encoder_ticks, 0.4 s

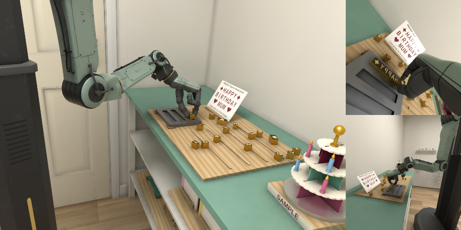R joints -12 -2 105 -39 -75 34, 553 -32 53, 0 -31 -95, 89 -43 14, 7, tips 20 38 149, 22 74 150, 8 54 76, -14 51 67. Torso joints 716. Base. Camera -246 -674 452, 68 63 -38, 70 -71 6
1912,2022,3242,1606,1198,2439,7,20,38,149,22,74,150,8,54,76,-14,51,67,716,0,0,2048

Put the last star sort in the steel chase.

1911,2020,3238,1605,1200,2442,0,20,47,146,23,64,147,8,54,76,-14,51,68,716,0,0,2048
